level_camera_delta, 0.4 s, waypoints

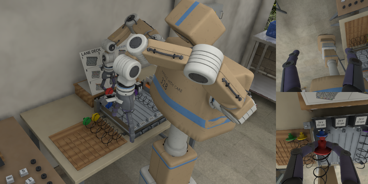R -109 927 1404, 1 100 -1, 81 0 59, 16, tips 0 -16 145, 0 16 146. L 1 610 702, 0 100 0, -47 0 88, 126, tips 0 75 146, 0 -74 147. Base. Camera 1105, 5 55 83, 100 -9 0

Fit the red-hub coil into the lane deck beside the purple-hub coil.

R608542607498486498485t500533479i500453466 L500500500 B500500500
